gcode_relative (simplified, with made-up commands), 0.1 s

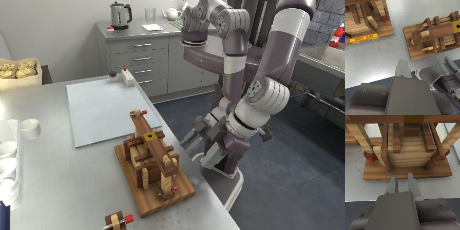R 443 40 102, 64 -39 -67, -39 -91 16, 28. L 590 194 251, 25 -34 -91, -79 -61 1, 0. Base. Camera 964 335 673, -67 -46 -58, -59 81 4

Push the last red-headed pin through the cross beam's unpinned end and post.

T1 G91 G1 X-8.1 Y-22.1 Z1.1 A-1.1 B1.5 C0.6 S27.6
